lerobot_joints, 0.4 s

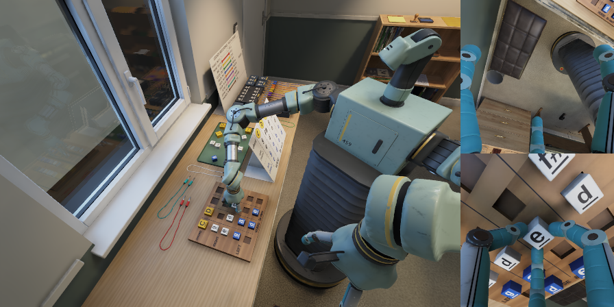R joints 68 45 -99 92 -131 80 72, 474 -275 846, -1 -2 -100, -74 68 0, 32, tips 0 -22 146, 21 13 146, -21 12 146. L joints 126 25 -107 63 -109 131 -101, 560 209 1352, 0 0 -100, 0 -100 0, 142, tips 0 82 147, 71 -41 147, -71 -41 147. Torso joints 491. Base. Camera 776 196 1820, -37 -58 -73, -81 59 -6
{"right_j1.pos": 67.5, "right_j2.pos": 44.7, "right_j3.pos": -99.0, "right_j4.pos": 92.1, "right_j5.pos": -131.0, "right_j6.pos": 79.8, "right_j7.pos": 72.5, "right_grip.pos": 22, "right_thumb_x.pos": 0.0, "right_thumb_y.pos": -22.3, "right_thumb_z.pos": 145.8, "right_index_x.pos": 20.9, "right_index_y.pos": 13.2, "right_index_z.pos": 146.1, "right_middle_x.pos": -21.0, "right_middle_y.pos": 12.4, "right_middle_z.pos": 146.2, "left_j1.pos": 125.7, "left_j2.pos": 25.3, "left_j3.pos": -106.7, "left_j4.pos": 62.9, "left_j5.pos": -109.0, "left_j6.pos": 131.1, "left_j7.pos": -101.3, "left_grip.pos": 100, "left_thumb_x.pos": 0.0, "left_thumb_y.pos": 82.0, "left_thumb_z.pos": 146.6, "left_index_x.pos": 71.1, "left_index_y.pos": -41.1, "left_index_z.pos": 146.5, "left_middle_x.pos": -71.1, "left_middle_y.pos": -41.1, "left_middle_z.pos": 146.5, "t1.pos": 490.7, "forward.pos": 0.0, "left.pos": 0.0, "turn_left.pos": 0.0}

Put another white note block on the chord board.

{"right_j1.pos": 67.2, "right_j2.pos": 44.7, "right_j3.pos": -99.0, "right_j4.pos": 91.9, "right_j5.pos": -131.1, "right_j6.pos": 79.4, "right_j7.pos": 72.5, "right_grip.pos": 12, "right_thumb_x.pos": 0.0, "right_thumb_y.pos": -20.3, "right_thumb_z.pos": 145.9, "right_index_x.pos": 16.9, "right_index_y.pos": 11.2, "right_index_z.pos": 145.1, "right_middle_x.pos": -17.0, "right_middle_y.pos": 11.4, "right_middle_z.pos": 145.2, "left_j1.pos": 125.7, "left_j2.pos": 25.3, "left_j3.pos": -106.7, "left_j4.pos": 62.9, "left_j5.pos": -109.0, "left_j6.pos": 131.1, "left_j7.pos": -101.3, "left_grip.pos": 100, "left_thumb_x.pos": 0.0, "left_thumb_y.pos": 82.0, "left_thumb_z.pos": 146.6, "left_index_x.pos": 71.1, "left_index_y.pos": -41.1, "left_index_z.pos": 146.5, "left_middle_x.pos": -71.1, "left_middle_y.pos": -41.1, "left_middle_z.pos": 146.5, "t1.pos": 490.7, "forward.pos": 0.0, "left.pos": 0.1, "turn_left.pos": 0.0}
